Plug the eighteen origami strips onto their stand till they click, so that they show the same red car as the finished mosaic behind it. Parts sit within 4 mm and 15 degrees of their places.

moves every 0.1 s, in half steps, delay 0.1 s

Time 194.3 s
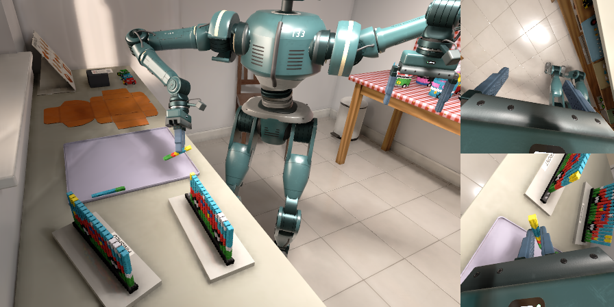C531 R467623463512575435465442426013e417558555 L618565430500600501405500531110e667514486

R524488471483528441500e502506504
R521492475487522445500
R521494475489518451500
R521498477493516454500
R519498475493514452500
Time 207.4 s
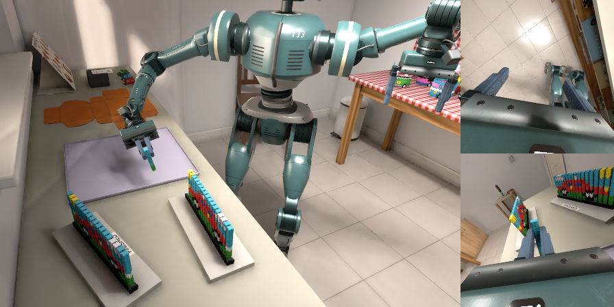C531 R448620450545515412411515457013e430587569 L618565430500600501405500531110e667514486

R609492520459498514500
R618498511478500507500
R616506500
R591512487
R557514479500498500500
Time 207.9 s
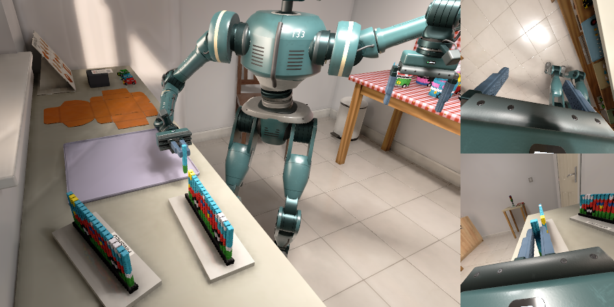C531 R473619452545500410410500455013e444602575 L618565430500600501405500531110e667514486

R529510482
R511506491
hold
hold
hold
R491504475
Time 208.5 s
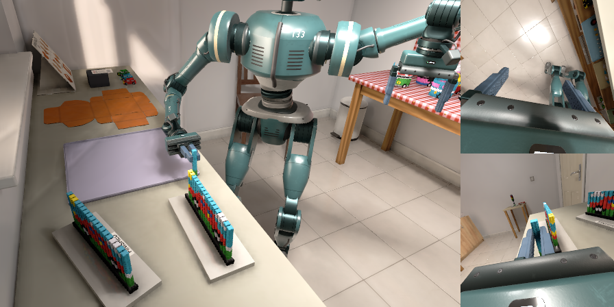C531 R479621449545500411411500455013e446605571 L618565430500600501405500531110e667514486

R485506449
R485506439
R489506445498500502500
R494504458
R500504466
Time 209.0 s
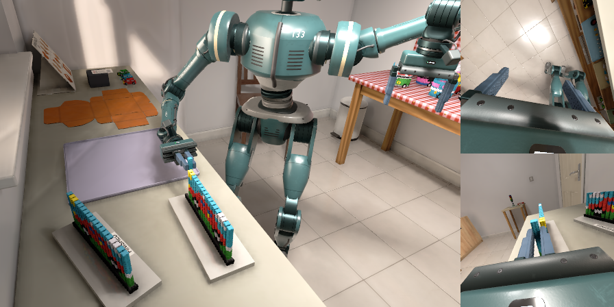C531 R476622437546499411411499454013e446609559 L618565430500600501405500531110e667514486

R501502478
R503502486
R502506494
R500510498500502500500
R500512500
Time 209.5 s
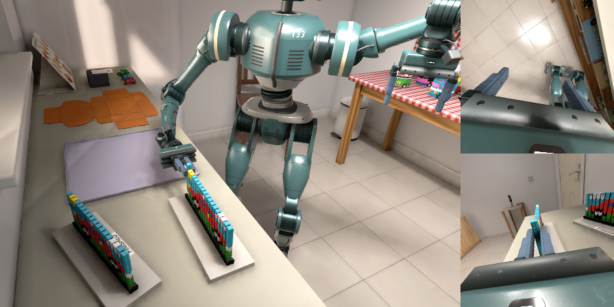C531 R477623433545499411411499455014e446609555 L618565430500600501405500531110e667514486

R500514500
R500518500
R500520500
R500512500
hold
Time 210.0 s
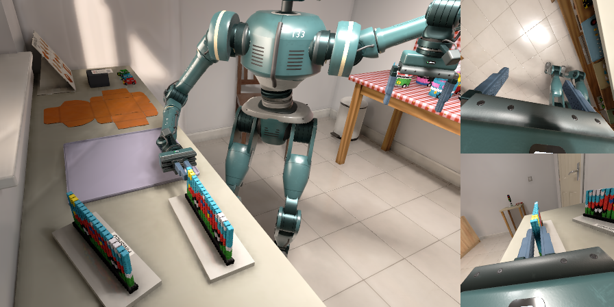C531 R477626433545498411411499455014e449612555 L618565430500600500405500531110e667514486

hold
R500508500502500500511
hold
R500502500500500500500
R500494500
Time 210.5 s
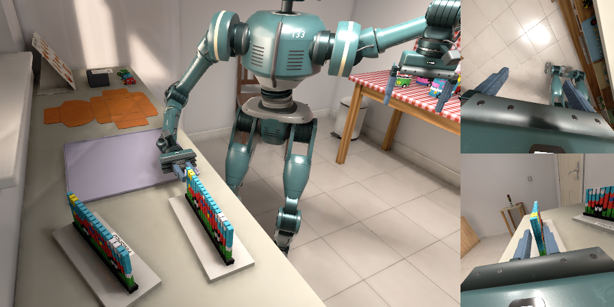C531 R477627433545498411411499455024e450612555 L618565430500600501405500531110e667514486

hold
R498496502
R495496510
R491494522
R482484537
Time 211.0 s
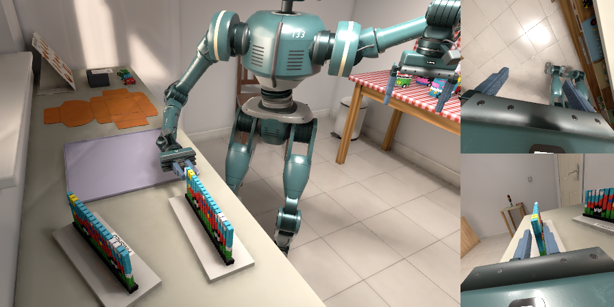C531 R476626435545498411411499455024e449611557 L618565430500600501405500531110e667514486

R473472553
R466450564
R466430568e458440570
R468414566
R473410559
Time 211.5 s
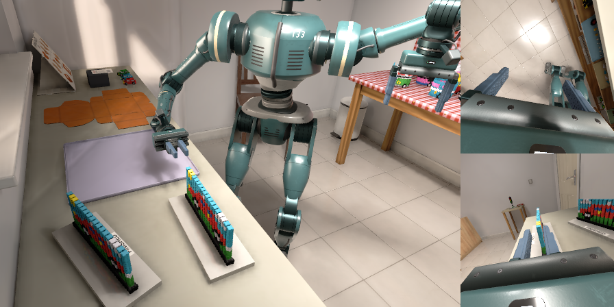C531 R467612451545499411411499455024e440598574 L618565430500600501405500531110e667514486

R480422543
R488446527
R493472512
hold
hold
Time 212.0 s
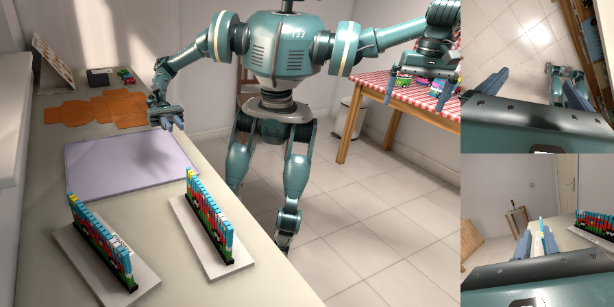C531 R464599458545498411411499455024e436589581 L618565430500600501405500531110e667514486

hold
hold
hold
hold
hold
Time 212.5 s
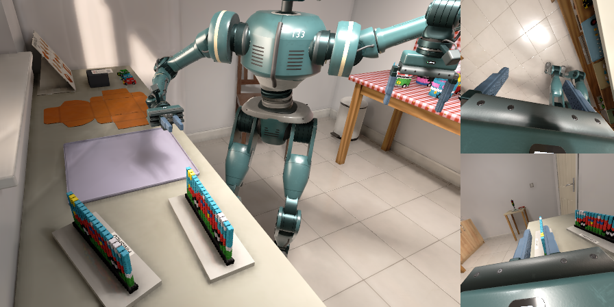C531 R464600458545498411411499455024e436589581 L618565430500600501405500531110e667514486

hold
hold
hold
hold
hold
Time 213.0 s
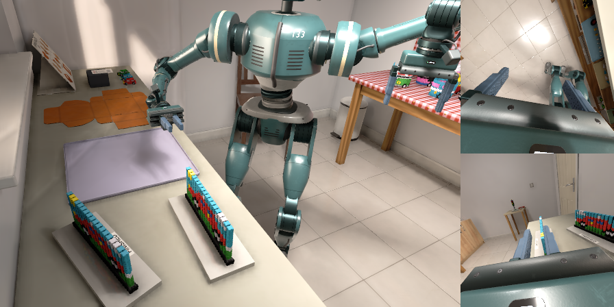C531 R464600457545498411411499455024e436589581 L618565430500600501405500531110e667514486

done
